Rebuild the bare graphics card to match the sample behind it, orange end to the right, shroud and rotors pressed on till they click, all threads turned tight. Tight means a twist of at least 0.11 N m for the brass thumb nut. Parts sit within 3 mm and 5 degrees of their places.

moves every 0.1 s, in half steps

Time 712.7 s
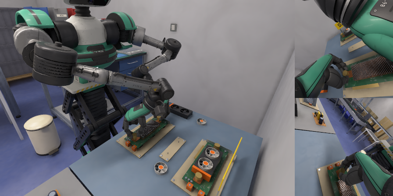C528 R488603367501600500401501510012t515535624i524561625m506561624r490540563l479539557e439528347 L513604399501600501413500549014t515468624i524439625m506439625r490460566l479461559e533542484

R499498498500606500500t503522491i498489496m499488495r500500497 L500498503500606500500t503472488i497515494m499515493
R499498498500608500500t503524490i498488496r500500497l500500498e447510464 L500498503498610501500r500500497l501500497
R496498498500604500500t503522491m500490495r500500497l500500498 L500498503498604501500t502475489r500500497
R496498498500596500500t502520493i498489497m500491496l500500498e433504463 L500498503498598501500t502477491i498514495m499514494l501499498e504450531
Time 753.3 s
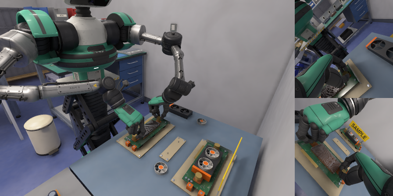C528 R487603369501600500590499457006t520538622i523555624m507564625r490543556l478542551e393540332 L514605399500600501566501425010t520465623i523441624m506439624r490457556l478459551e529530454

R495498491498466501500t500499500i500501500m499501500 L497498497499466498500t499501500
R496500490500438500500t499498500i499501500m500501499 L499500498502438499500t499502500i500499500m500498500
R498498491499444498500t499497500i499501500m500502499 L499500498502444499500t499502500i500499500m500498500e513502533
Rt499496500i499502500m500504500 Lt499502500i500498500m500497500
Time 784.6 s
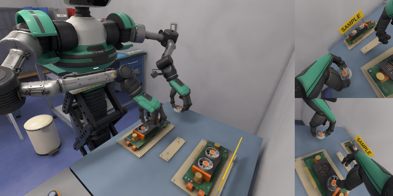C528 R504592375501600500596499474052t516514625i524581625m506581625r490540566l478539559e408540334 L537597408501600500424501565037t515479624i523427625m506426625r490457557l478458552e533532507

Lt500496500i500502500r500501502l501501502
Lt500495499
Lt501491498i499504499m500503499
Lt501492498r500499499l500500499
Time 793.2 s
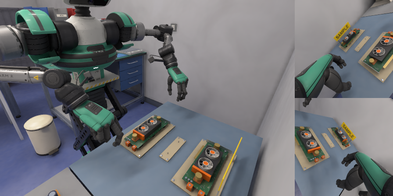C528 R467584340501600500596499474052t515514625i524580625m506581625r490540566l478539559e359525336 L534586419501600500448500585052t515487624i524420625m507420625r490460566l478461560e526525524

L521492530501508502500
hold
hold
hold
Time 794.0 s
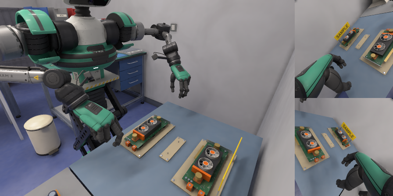C528 R467584340501600500596499474052t515514625i524580625m506581625r490540566l478539559e359525336 L536585423500600500451500587052t515487624i524420625m507420625r490460566l478461560e523523528

hold
hold
hold
hold
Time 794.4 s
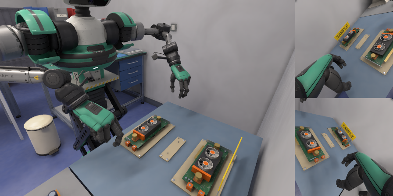C528 R468584340501600500596499474052t515514625i524580625m506581625r490540566l478539559e359525336 L536585423500600500451500587052t515487624i524420625m507420625r490460566l478461560e523523528

done
